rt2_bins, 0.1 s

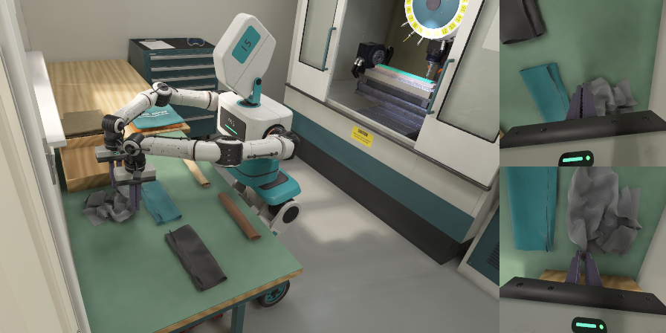R 613 -92 42, 6 0 -100, 100 -6 6, 10. L 597 98 56, 6 -8 -100, 99 -8 7, 3. Base. Camera 843 1100 837, -51 -69 -51, -83 55 8

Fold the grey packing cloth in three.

0 127 127 134 128 128 128 244 128 129 132 129 128 128 255 128 128 128
